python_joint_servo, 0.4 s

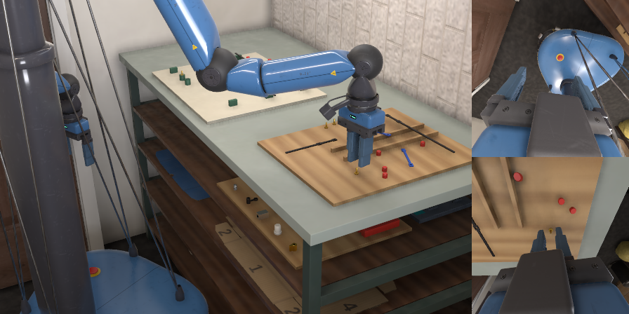R joints 67 19 83 0 -103 -51, 267 -650 828, 0 0 -100, -27 -96 0, 22. L joints 0 -37 99 0 -61 0, 150 216 628, 0 0 -100, 0 -100 0, 94. Torso joints 683. Base. Camera -894 -1244 1508, 69 56 -46, 62 -79 -4
right.servo_j([1.165, 0.338, 1.457, 0.000, -1.795, -0.887])
right.gripper.move(0.022)
left.servo_j([0.003, -0.653, 1.724, 0.000, -1.072, -0.003])
left.gripper.move(0.094)
torso.move(0.683)
base.move(0.000, 0.000, 0.000)

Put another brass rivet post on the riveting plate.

right.servo_j([1.164, 0.336, 1.436, -0.001, -1.770, -0.886])
right.gripper.move(0.018)
left.servo_j([0.002, -0.653, 1.724, 0.000, -1.072, -0.002])
